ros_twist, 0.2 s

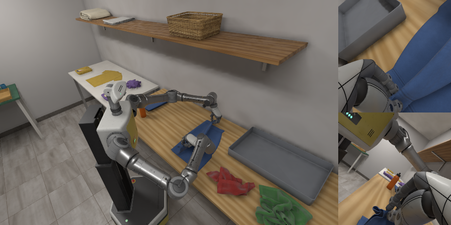R 471 5 142, -35 41 -84, -54 65 54, 0, tips 18 48 133, 26 61 136, 6 60 136, -11 53 132. L 744 323 73, -21 25 -95, -64 70 32, 2, tips 18 -44 133, 23 -62 135, 7 -62 135, -11 -57 131. Base. Camera 440 -959 1131, -5 81 -58, 100 -1 -9

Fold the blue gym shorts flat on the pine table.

right_twist: {linear: {x: 0.048, y: -0.058, z: -0.073}, angular: {x: 0.08, y: 0.06, z: 0.00}}
right_gripper: {position: 0.000}
right_thumb: {thumb_x: 0.000, thumb_y: 0.000, thumb_z: 0.000}
right_index: {index_x: 0.000, index_y: 0.000, index_z: 0.000}
right_middle: {middle_x: 0.000, middle_y: 0.000, middle_z: 0.000}
right_ring: {ring_x: 0.000, ring_y: 0.000, ring_z: 0.000}
left_twist: {linear: {x: 0.015, y: -0.015, z: -0.027}, angular: {x: 0.04, y: 0.07, z: 0.00}}
left_gripper: {position: 0.000}
left_thumb: {thumb_x: 0.000, thumb_y: 0.000, thumb_z: 0.000}
left_index: {index_x: 0.000, index_y: 0.000, index_z: 0.000}
left_middle: {middle_x: 0.000, middle_y: 0.000, middle_z: 0.000}
left_ring: {ring_x: 0.000, ring_y: 0.000, ring_z: 0.000}
cmd_vel: {linear: {x: 0.000, y: 0.000}, angular: {z: 0.00}}
